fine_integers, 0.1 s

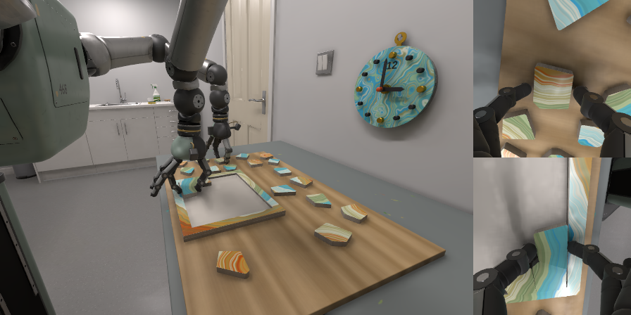R 334 50 45, -10 -1 -99, -99 -3 10, 35, tips 0 -27 145, 23 91 137, 0 25 147, -23 91 137. L 507 290 35, -1 0 -100, 22 -98 0, 49, tips 0 34 145, 23 -102 129, 0 -32 147, -23 -102 129. Base. Camera 268 -501 305, 34 89 -31, 93 -36 -2
33441,5034,4464,21992,-21280,-987,3480,0,-2731,14528,2303,9079,13747,0,2518,14684,-2303,9080,13746,50656,28989,3480,-31203,-3426,150,4864,0,3433,14525,2303,-10233,12941,0,-3201,14676,-2303,-10232,12943,0,0,0

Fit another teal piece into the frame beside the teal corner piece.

33422,5183,4557,21984,-21136,-977,3658,0,-2877,14527,2303,9085,13739,0,2605,14681,-2303,9086,13739,50725,29037,3351,-31215,-3420,115,3922,0,2885,14525,2303,-10315,12873,0,-2702,14676,-2303,-10313,12874,-2,11,-4
